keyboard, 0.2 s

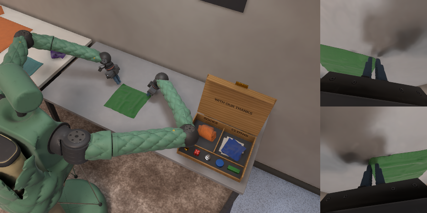R -26 1428 1273, -40 90 18, -42 0 -91, 10. L -248 1425 1377, 40 90 -19, 42 0 91, 10. Base. Camera 2258, 3 78 63, 100 -4 0

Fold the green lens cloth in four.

R> a12 r10 s17 k2 l5 z5 L> a5 r9 s21 i2 j5 z9
